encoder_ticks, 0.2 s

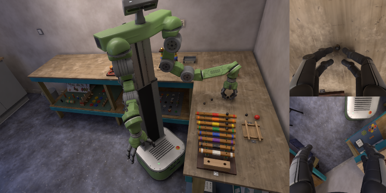R joints 28 -35 91 63 105 165 -13, 387 -361 145, 0 0 -100, 0 100 0, 126, tips 18 -74 147, 18 74 147, -18 74 147, -18 -74 147. L joints 39 -18 63 60 131 134 -61, 390 447 29, 0 0 -100, 89 46 0, 22, tips 18 18 147, 18 -19 146, -18 -19 146, -18 18 147. Torso joints 741. Base. Camera 906 -571 955, -68 39 -62, 60 79 -15
2368,1644,3079,2767,3240,3926,1895,126,18,-74,147,18,74,147,-18,74,147,-18,-74,147,2492,1846,2769,2728,3536,3567,1357,22,18,18,147,18,-19,146,-18,-19,146,-18,18,147,741,0,0,2048

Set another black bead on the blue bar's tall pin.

2368,1644,3078,2767,3240,3925,1895,126,18,-74,147,18,74,147,-18,74,147,-18,-74,147,2491,1852,2738,2735,3556,3536,1383,9,18,13,147,18,-11,146,-18,-15,146,-18,13,147,741,0,0,2048
